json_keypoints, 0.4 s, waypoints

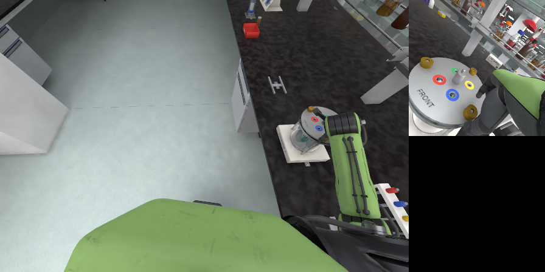R 484 -466 1038, 7 -12 -99, 47 -87 14, 36, tips 17 10 124, 15 79 125, 7 43 74, -10 41 66. Base. Camera 115 6 1589, 48 7 -87, 13 -99 0
{"arm": {"points": [475.9, -450.9, 1156.6, 471.0, -441.2, 1033.9, 497.2, -489.9, 1041.7], "thumb": [17.1, 10.3, 124.1], "index": [15.1, 79.2, 125.0], "middle": [6.5, 43.2, 74.2], "ring": [-9.8, 40.5, 66.0]}, "base": [0.0, 0.0, 0.000]}

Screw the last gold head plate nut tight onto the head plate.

{"arm": {"points": [476.0, -447.0, 1157.0, 472.0, -439.0, 1034.5, 496.6, -484.3, 1041.8], "thumb": [14.8, 14.5, 124.1], "index": [15.1, 78.2, 125.0], "middle": [6.6, 43.3, 73.6], "ring": [-9.9, 40.5, 66.1]}, "base": [0.0, 0.0, -0.001]}
